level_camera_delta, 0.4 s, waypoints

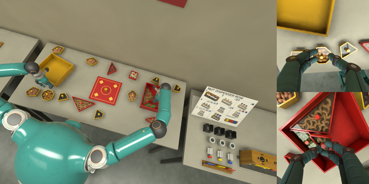R 305 1120 477, 2 100 7, 75 -6 66, 0, tips 0 -10 144, 12 12 147, -12 1 142. L -500 1102 530, 0 100 1, 93 0 -37, 26, tips 0 22 146, 12 -21 146, -12 -20 146. Base. Camera 1208, 13 89 43, 99 -14 0

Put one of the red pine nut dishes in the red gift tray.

R498523500500500500500t500510496i500483492 L500500500500500500501t500501500i500500500m500500500 B500500500
